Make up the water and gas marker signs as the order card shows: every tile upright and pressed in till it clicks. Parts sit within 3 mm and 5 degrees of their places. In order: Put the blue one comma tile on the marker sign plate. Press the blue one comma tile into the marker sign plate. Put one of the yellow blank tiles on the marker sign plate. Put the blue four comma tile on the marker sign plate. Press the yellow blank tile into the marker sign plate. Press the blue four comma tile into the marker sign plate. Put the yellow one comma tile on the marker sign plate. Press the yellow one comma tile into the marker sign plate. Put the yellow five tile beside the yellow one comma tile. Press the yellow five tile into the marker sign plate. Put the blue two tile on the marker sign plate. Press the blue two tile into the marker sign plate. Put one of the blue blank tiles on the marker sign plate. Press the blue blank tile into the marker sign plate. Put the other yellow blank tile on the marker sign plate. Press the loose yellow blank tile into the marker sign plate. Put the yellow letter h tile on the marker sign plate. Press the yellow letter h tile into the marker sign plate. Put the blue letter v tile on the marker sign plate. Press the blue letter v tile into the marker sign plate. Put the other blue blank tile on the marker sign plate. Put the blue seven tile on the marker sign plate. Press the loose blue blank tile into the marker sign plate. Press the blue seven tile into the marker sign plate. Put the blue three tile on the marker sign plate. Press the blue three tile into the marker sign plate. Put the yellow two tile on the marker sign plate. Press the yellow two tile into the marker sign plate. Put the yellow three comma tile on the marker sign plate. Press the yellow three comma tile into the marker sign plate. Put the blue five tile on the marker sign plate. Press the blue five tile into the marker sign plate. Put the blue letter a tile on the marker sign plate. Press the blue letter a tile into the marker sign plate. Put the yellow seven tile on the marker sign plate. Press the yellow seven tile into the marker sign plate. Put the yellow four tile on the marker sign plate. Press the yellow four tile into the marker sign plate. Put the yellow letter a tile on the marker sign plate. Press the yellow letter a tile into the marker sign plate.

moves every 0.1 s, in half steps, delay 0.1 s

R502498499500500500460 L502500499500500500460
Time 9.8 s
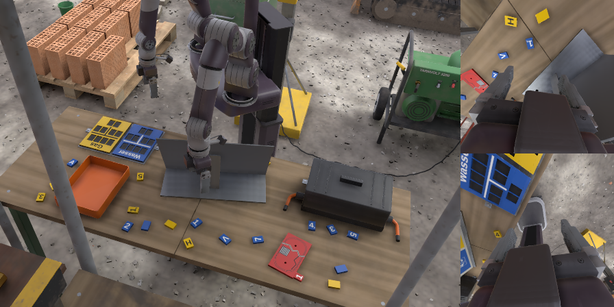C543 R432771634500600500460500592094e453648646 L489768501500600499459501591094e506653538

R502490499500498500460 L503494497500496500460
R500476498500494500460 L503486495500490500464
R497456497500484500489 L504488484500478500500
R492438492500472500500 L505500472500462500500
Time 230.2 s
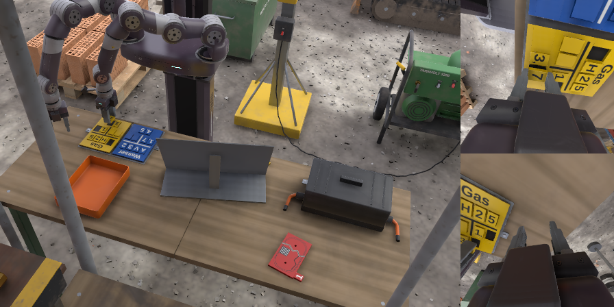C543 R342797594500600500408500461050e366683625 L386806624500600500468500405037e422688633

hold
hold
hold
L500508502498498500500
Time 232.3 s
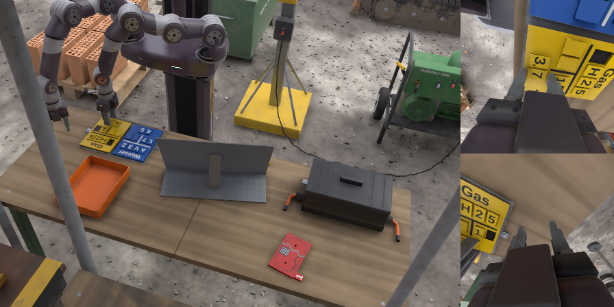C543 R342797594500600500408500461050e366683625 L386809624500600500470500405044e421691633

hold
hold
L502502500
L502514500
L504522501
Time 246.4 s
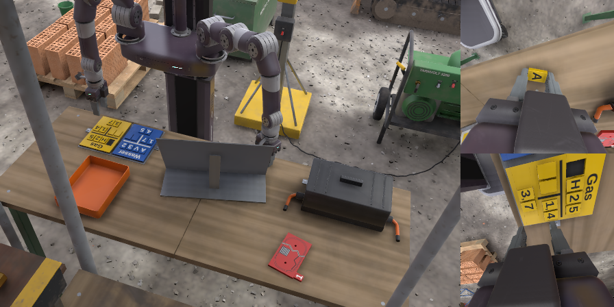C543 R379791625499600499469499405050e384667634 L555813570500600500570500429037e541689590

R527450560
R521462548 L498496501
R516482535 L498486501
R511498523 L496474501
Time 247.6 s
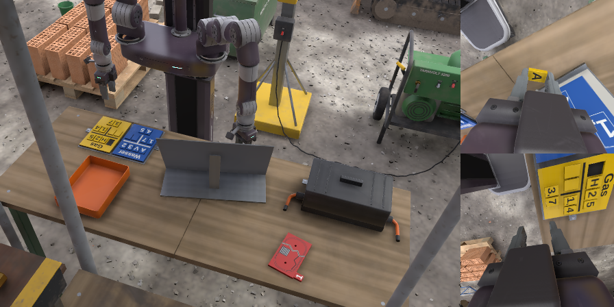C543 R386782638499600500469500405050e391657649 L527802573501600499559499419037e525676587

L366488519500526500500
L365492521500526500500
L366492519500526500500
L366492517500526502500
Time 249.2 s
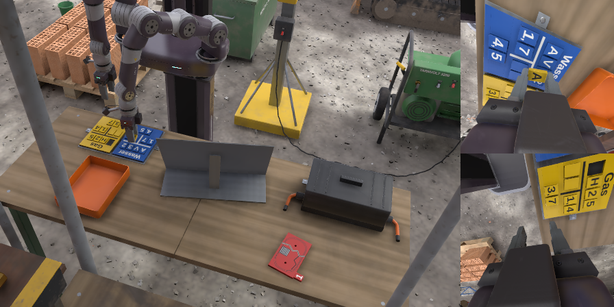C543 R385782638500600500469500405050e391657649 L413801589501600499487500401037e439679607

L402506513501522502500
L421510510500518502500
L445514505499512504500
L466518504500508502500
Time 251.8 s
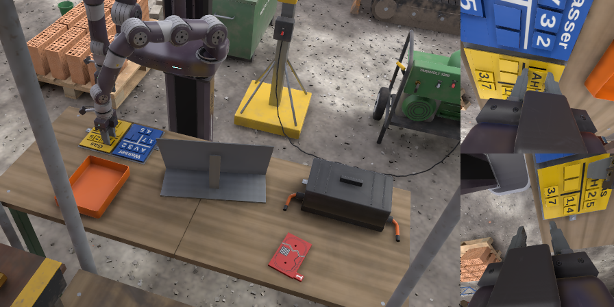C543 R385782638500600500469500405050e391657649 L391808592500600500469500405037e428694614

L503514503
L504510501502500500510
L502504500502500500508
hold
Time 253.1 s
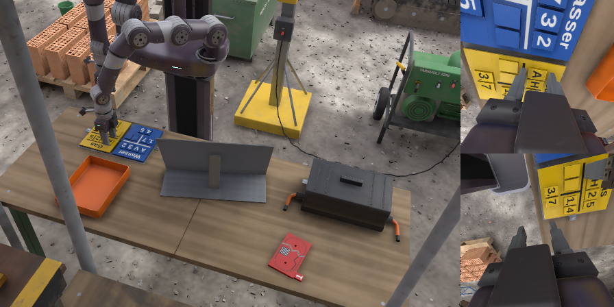C543 R385782638500600500469500405050e391657649 L391808593500600501469500405045e428695613

L501498502
hold
L502500500
L502508500
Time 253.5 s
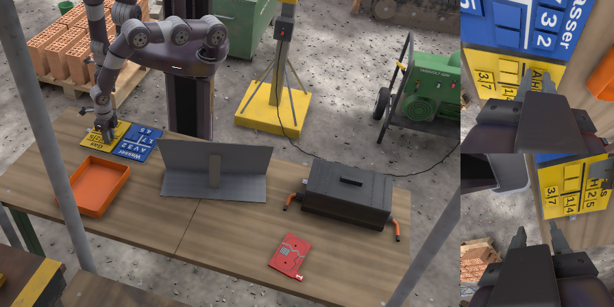C543 R385782638500600500469500405050e391657649 L391809593500600501469501405024e428695613

L502518500
L502524500
L502530500
R500500500 L502530500
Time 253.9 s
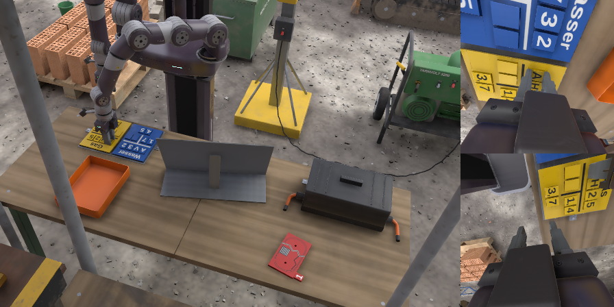C543 R386782638500600500469500405050e391657648 L391810593500600500469500405024e428697613

L502530500500500500500
hold
hold
L502514500
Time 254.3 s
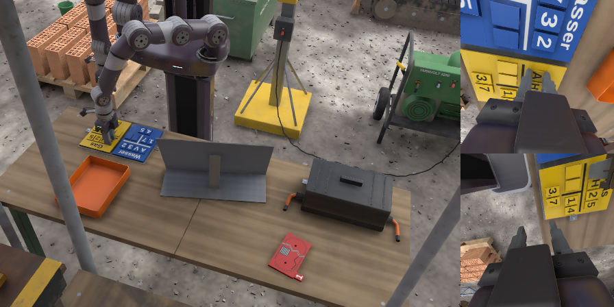C543 R386782639499600500469500405050e391657648 L391810593500600500469499405024e428697613

L502498500
L501480502
L503458503500500500526
L507432504
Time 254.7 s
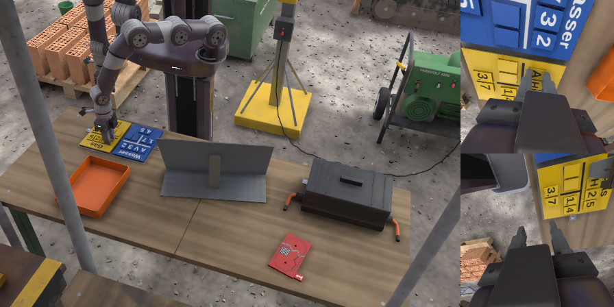C543 R385783638500600500469500405050e391657649 L391808592500600500469500405024e428695613

L511414505
L515400506
L521396507
L536420511
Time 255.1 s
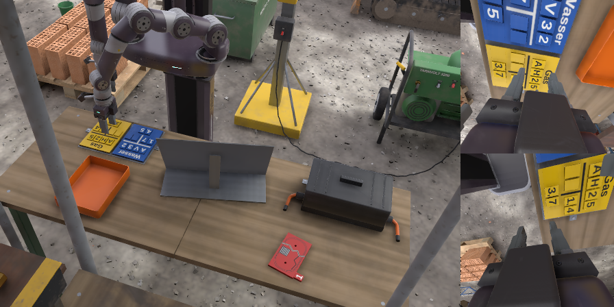C543 R386782638500600500469500405050e391657649 L393789593499600500469500405050e432681616

L548454516
L544488515
L533508510
L519514507
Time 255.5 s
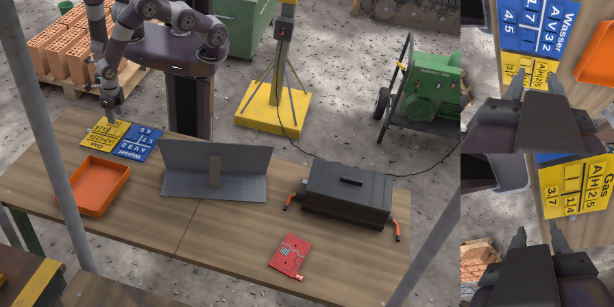C543 R386782638500600500469500405050e391657649 L401782596500600500469500405050e438669618

L509508504
L503504503
hold
hold
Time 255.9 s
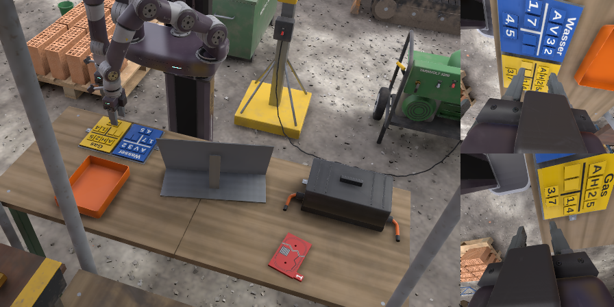C543 R385782638500600500469500405050e391657649 L402784596500600500469500405050e438669617

hold
hold
hold
hold
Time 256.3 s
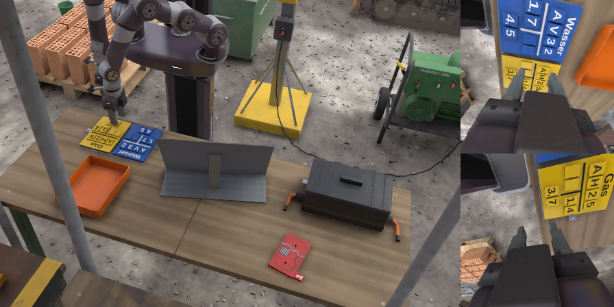C543 R386782638500600500469500405050e391657649 L402784596500600500469500405050e438669617

hold
hold
hold
hold
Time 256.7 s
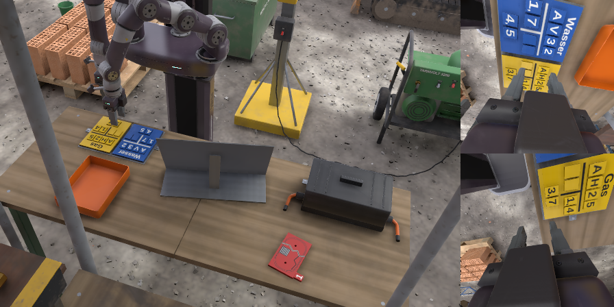C543 R386782638500600500469500405050e391657649 L402784596500600500469500405050e438669617

done
